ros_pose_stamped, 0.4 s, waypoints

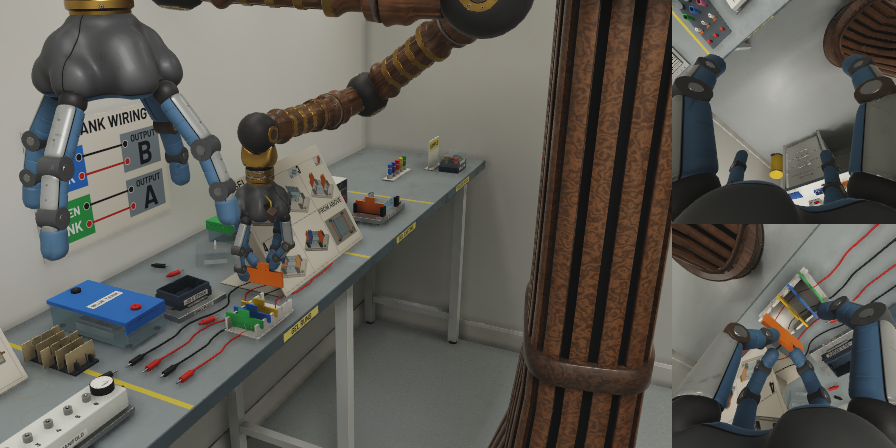R 542 -35 134, 1 0 -100, 98 -21 1, 28, tips 0 -22 179, 72 0 179, 0 25 180, -25 0 179. L 403 634 498, 0 0 -100, 0 -100 0, 195, tips 0 110 179, 110 0 179, 0 -110 179, -110 0 179. Base. Camera 29 1175 702, 26 -90 -35, -96 -27 -2
right_pose: {position: {x: 0.5415, y: -0.0351, z: 0.1336}, orientation: {x: 0.779, y: 0.627, z: 0.004, w: 0.003}}
right_gripper: {position: 0.0281}
right_thumb: {thumb_x: 0.0000, thumb_y: -0.0222, thumb_z: 0.1787}
right_index: {index_x: 0.0725, index_y: 0.0000, index_z: 0.1788}
right_middle: {middle_x: 0.0005, middle_y: 0.0254, middle_z: 0.1800}
right_ring: {ring_x: -0.0249, ring_y: -0.0001, ring_z: 0.1788}
left_pose: {position: {x: 0.4028, y: 0.6340, z: 0.4978}, orientation: {x: 1.000, y: 0.000, z: -0.001, w: 0.000}}
left_gripper: {position: 0.1954}
left_thumb: {thumb_x: 0.0000, thumb_y: 0.1097, thumb_z: 0.1789}
left_index: {index_x: 0.1097, index_y: 0.0000, index_z: 0.1789}
left_middle: {middle_x: 0.0000, middle_y: -0.1098, middle_z: 0.1788}
left_ring: {ring_x: -0.1098, ring_y: 0.0000, ring_z: 0.1788}
base: {forward: 0.0000, left: 0.0000, turn_left: 0.000}

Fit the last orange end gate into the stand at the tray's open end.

right_pose: {position: {x: 0.5384, y: -0.0570, z: 0.2639}, orientation: {x: 0.779, y: 0.628, z: 0.004, w: 0.002}}
right_gripper: {position: 0.0145}
right_thumb: {thumb_x: 0.0000, thumb_y: -0.0195, thumb_z: 0.1777}
right_index: {index_x: 0.0715, index_y: 0.0000, index_z: 0.1785}
right_middle: {middle_x: 0.0001, middle_y: 0.0205, middle_z: 0.1779}
right_ring: {ring_x: -0.0242, ring_y: -0.0001, ring_z: 0.1788}
left_pose: {position: {x: 0.4029, y: 0.6339, z: 0.4980}, orientation: {x: 1.000, y: 0.000, z: -0.001, w: 0.000}}
base: {forward: 0.0000, left: -0.0001, turn_left: 0.000}
